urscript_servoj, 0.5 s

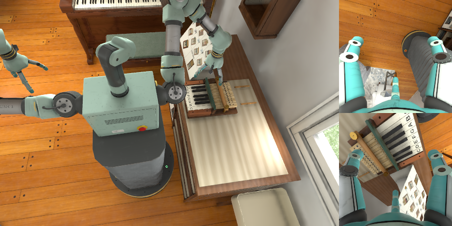R joints 132 2 104 131 45 63 15, 229 -473 248, -1 0 -100, 87 48 -1, 142, tips 0 -82 146, 71 41 146, -70 41 146. L joints 129 89 -99 123 -135 151 -76, 289 455 300, 0 0 -100, 64 -77 0, 142, tips 0 82 147, 71 -41 147, -71 -41 147. Torso joints 335. Base. Camera -415 -82 1082, 46 -13 -88, -18 -98 5
servoj([2.3071, 0.0309, 1.8124, 2.2943, 0.7936, 1.0933, 0.2697]) # right
rq_move(0) # right
set_thumb([0.000, -0.082, 0.146]) # right
set_index([0.071, 0.041, 0.146]) # right
set_middle([-0.070, 0.041, 0.146]) # right
servoj([2.2472, 1.5600, -1.7355, 2.1412, -2.3649, 2.6395, -1.3220]) # left
rq_move(0) # left
set_thumb([0.000, 0.082, 0.147]) # left
set_index([0.071, -0.041, 0.147]) # left
set_middle([-0.071, -0.041, 0.147]) # left
set_torso([0.335])
set_base([0.000, 0.000, 0.0000])

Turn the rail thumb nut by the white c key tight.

halt
